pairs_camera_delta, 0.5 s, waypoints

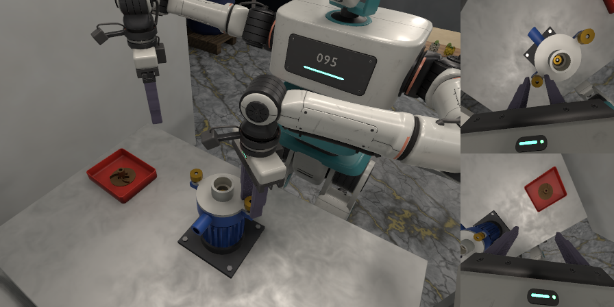R -196 -123 757, -2 72 69, -27 -67 69, 100. L 44 105 620, -2 72 69, -35 -65 67, 39. Base. Camera 708, 2 -72 -69

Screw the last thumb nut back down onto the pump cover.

R: position x=+0 y=+0 z=+0 | L: position x=-1 y=+0 z=+0 rotation rx=+0.8 ry=-27.3 rz=-26.3 | base forward=+0 left=+0 turn_left=+0.0
